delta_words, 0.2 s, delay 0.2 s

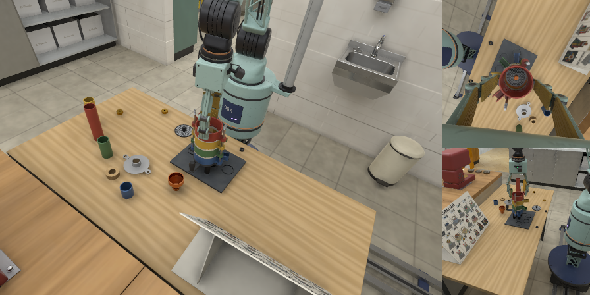R 20 542 665, 0 100 0, -25 0 -97, 107. Base. Camera 774, 8 70 71, 99 -11 0

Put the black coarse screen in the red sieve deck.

R up 41 away 1 B500500500
